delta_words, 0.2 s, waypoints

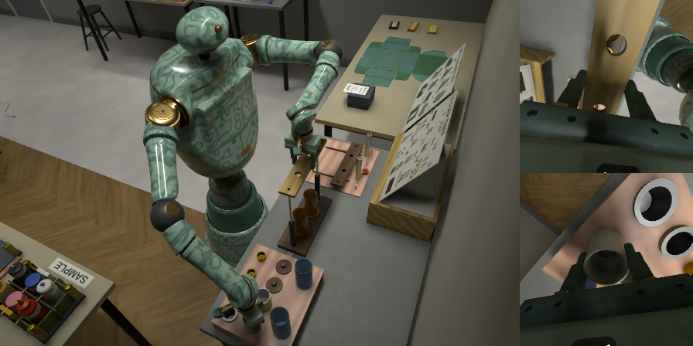R -155 1133 456, 0 100 0, -53 0 85, 53. L 51 886 890, 1 100 0, -88 1 47, 57. Base. Camera 1234, -8 72 69, 99 11 0

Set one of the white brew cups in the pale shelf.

R down 1 close 5 L down 5 away 1 close 10 B500500500
